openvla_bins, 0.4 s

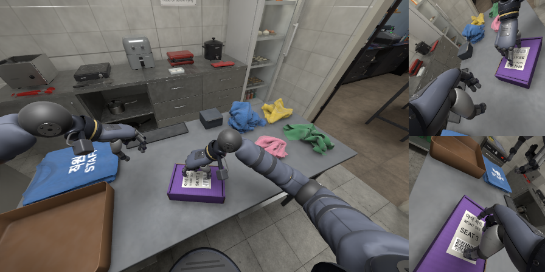R -30 157 539, 0 72 70, -100 -7 7, 54, tips 15 0 124, 15 94 125, 6 44 75, -10 40 67, -21 39 60. L -239 58 463, 0 71 70, -66 53 -54, 36, tips 15 -22 124, 24 -73 125, 6 -72 126, -10 -40 66, -22 -39 60. Base. Camera 1418, 0 -72 -70

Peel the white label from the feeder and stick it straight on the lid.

167 93 105 128 149 148 153 128 129 128 128 127 128 128 128 128 128 128 128 128 128 128 128 128 128 128 128 128 220 128 140 128 128 116 128 128 116 128 128 128 128 128 128 128 128 128 128
